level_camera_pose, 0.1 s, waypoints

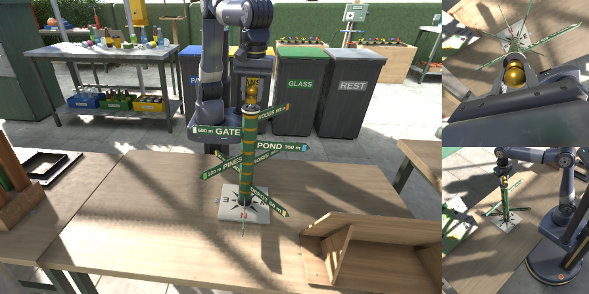R 95 266 712, 0 100 -1, -96 0 28, 37. Base. Camera 729, 0 54 84, 100 0 0
R524566428500600499404500528037 B500500500

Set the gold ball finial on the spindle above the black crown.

R524567428500600500404500528025 B500501500
